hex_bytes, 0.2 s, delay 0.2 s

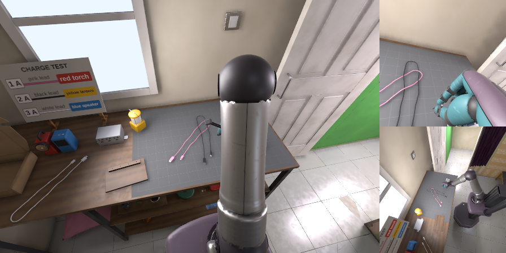R 150 666 571, -19 96 21, 32 -14 94, 0, tips 15 39 125, 16 53 126, 7 44 72, -10 41 64, -21 40 58. Base. Camera 809, 0 74 68, 100 0 0

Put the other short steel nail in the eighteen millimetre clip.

68E8968D4854731878FFF800800800800800800800800800800800800800800800800800800
